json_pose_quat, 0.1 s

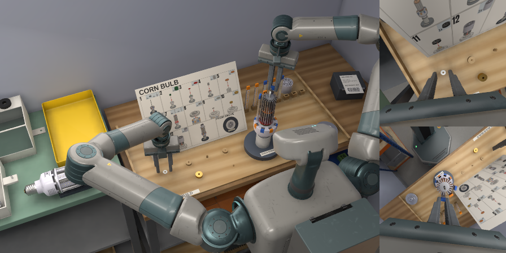R 532 -198 307, 0 0 -100, 71 70 0, 13. L 533 247 36, 0 0 -100, -27 -96 0, 37. Base. Camera -465 514 1468, 61 -23 -76, -38 -93 -2
{"right": {"position": [0.532, -0.198, 0.307], "rotation": [0.002, -0.386, -0.923, 0.000], "gripper": 0.013}, "left": {"position": [0.533, 0.247, 0.036], "rotation": [0.001, 0.991, -0.137, -0.001], "gripper": 0.037}, "base": [0.000, 0.000, 0.000]}

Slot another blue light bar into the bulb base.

{"right": {"position": [0.532, -0.198, 0.301], "gripper": 0.008}, "left": {"position": [0.533, 0.248, 0.036]}}
